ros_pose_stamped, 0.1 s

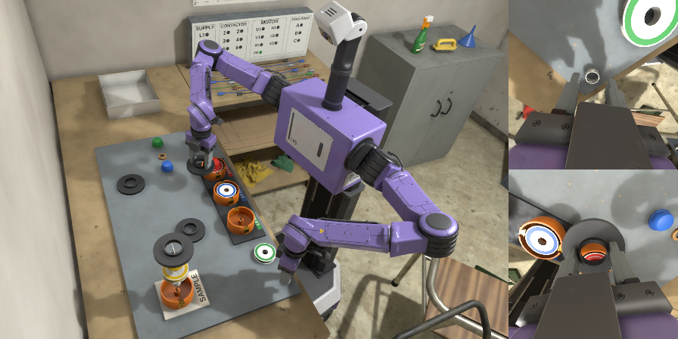R 419 -213 134, 1 1 -100, 44 -90 0, 50. L 413 275 54, -1 0 -100, -89 -45 0, 42. Base. Camera 957 672 1078, -49 -54 -68, -79 60 9
right_pose: {position: {x: 0.4190, y: -0.2133, z: 0.1345}, orientation: {x: -0.974, y: -0.229, z: -0.006, w: 0.001}}
right_gripper: {position: 0.0499}
left_pose: {position: {x: 0.4131, y: 0.2746, z: 0.0537}, orientation: {x: 0.850, y: -0.526, z: -0.003, w: 0.000}}
left_gripper: {position: 0.0424}
base: {forward: 0.0000, left: 0.0000, turn_left: 0.000}

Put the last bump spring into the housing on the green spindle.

right_pose: {position: {x: 0.3556, y: -0.2348, z: 0.1244}, orientation: {x: -0.973, y: -0.229, z: 0.000, w: 0.001}}
right_gripper: {position: 0.0399}
left_pose: {position: {x: 0.4130, y: 0.2743, z: 0.0459}, orientation: {x: 0.850, y: -0.526, z: -0.001, w: -0.001}}
base: {forward: 0.0000, left: 0.0000, turn_left: 0.001}
